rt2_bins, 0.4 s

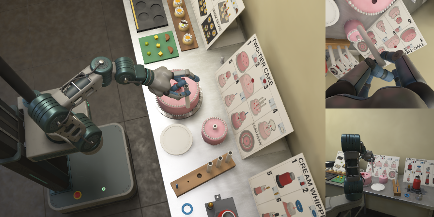R 594 -57 1088, 75 -12 -65, 66 9 75, 14, tips 0 28 121, 15 0 160, 0 62 157, -16 0 161. Base. Camera 471 -631 2286, 2 40 -92, 97 -21 -7

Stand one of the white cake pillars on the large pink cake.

0 132 202 127 119 129 155 232 128 128 128 128 128 128 128 128 128 128 128 128 128 128 128
